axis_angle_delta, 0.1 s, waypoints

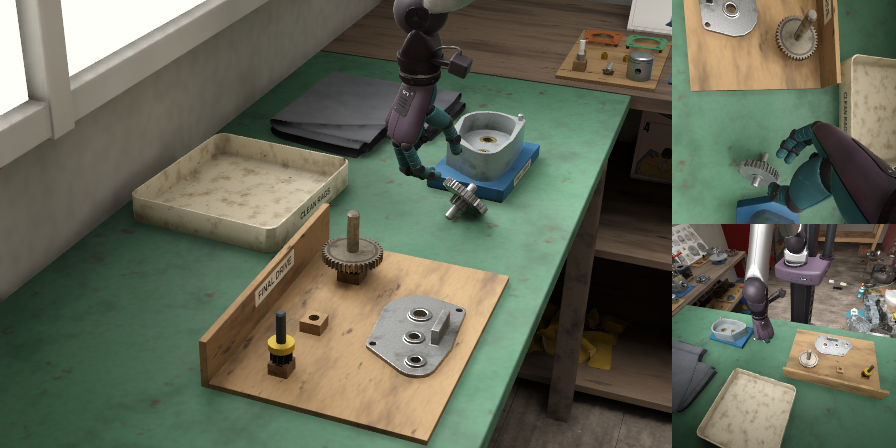R 524 33 105, -32 -55 -77, 42 65 -64, 33, tips 15 23 125, 24 71 125, 6 71 125, -10 40 66, -21 39 59. Camera -77 1358 770, 45 -76 -47, -86 -51 1

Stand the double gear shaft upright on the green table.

position: -0.1 0.6 -1.5; rotation: -0.37 0.55 0.75 4.7; gripper: 3.2; thumb: 0.0 0.0 0.0; middle: -0.1 0.0 0.0; ring: 0.0 0.0 0.0; little: 0.0 0.0 0.0
